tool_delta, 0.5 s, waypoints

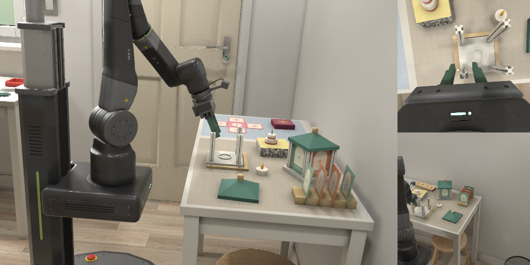R 86 430 1364, 42 91 -4, -9 0 -100, 40. Base. Camera 517, 2 30 95, 100 -6 0

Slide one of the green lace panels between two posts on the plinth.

R565542447491494522480 B500500500
